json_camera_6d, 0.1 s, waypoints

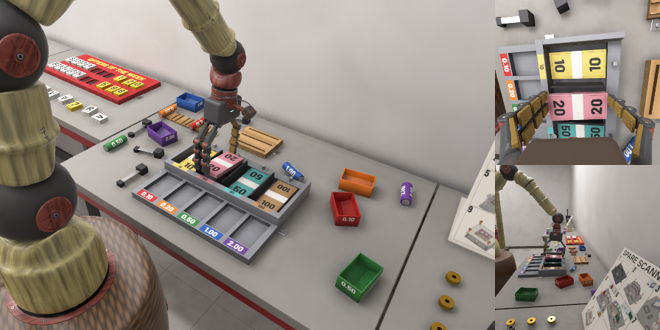R -79 -13 984, -12 85 50, 56 -36 75, 119. Base. Camera 630, 4 -80 -60
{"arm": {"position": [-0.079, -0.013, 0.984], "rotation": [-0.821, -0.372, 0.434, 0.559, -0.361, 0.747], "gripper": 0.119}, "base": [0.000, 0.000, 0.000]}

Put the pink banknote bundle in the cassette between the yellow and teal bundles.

{"arm": {"position": [-0.079, -0.004, 0.990], "rotation": [-0.821, -0.371, 0.434, 0.559, -0.361, 0.747], "gripper": 0.113}, "base": [0.000, 0.000, 0.000]}
